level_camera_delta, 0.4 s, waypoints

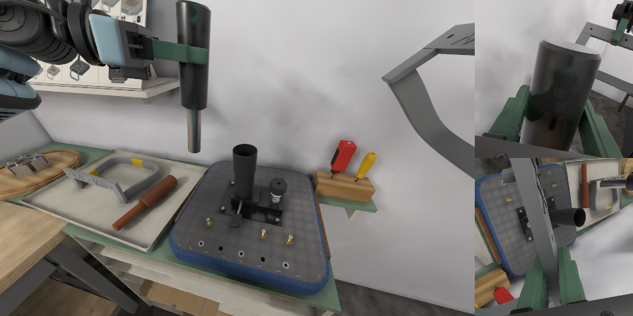R 307 -6 226, -64 75 16, -73 -66 18, 11. L -64 10 312, 96 15 25, 25 1 -97, 49. Base. Head 0 35. Camera 485, 0 57 82, 100 0 0

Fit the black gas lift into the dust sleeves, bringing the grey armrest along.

R502500500499500500489 L596511559504499483490 B500500500
